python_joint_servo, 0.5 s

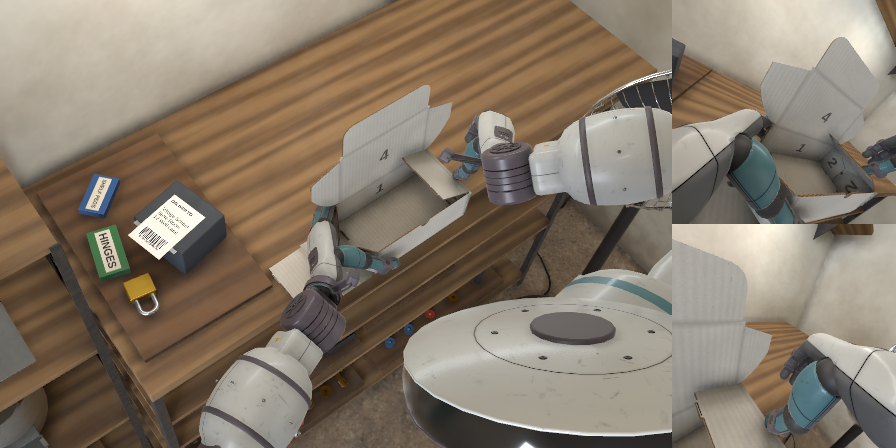R joints 76 92 -93 129 16 -76 128, 505 -558 966, 32 -8 -94, 43 -87 22, 58, tips 26 16 154, 30 94 154, 6 94 155. L joints 46 16 -73 100 -1 -28 112, 534 -327 897, -8 -91 -41, -99 11 -3, 119, tips 21 20 147, 30 -136 146, 6 -133 153. Torso joints 538. Base. Camera 26 310 2158, 37 -40 -84, -68 -74 5
right.servo_j([1.322, 1.598, -1.628, 2.253, 0.275, -1.321, 2.237])
right.gripper.move(0.058)
right.move_thumb(0.026, 0.016, 0.154)
right.move_index(0.030, 0.094, 0.154)
right.move_middle(0.006, 0.094, 0.155)
left.servo_j([0.808, 0.283, -1.278, 1.748, -0.016, -0.485, 1.956])
left.gripper.move(0.119)
left.move_thumb(0.021, 0.020, 0.147)
left.move_index(0.030, -0.136, 0.146)
left.move_middle(0.006, -0.133, 0.153)
torso.move(0.538)
base.move(0.000, 0.000, 0.000)

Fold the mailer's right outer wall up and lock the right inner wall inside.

right.servo_j([1.319, 1.593, -1.629, 2.256, 0.267, -1.334, 2.234])
right.gripper.move(0.071)
right.move_thumb(0.019, 0.003, 0.153)
left.servo_j([0.812, 0.280, -1.280, 1.748, -0.017, -0.489, 1.953])
left.move_thumb(0.022, 0.019, 0.148)
left.move_index(0.031, -0.135, 0.146)
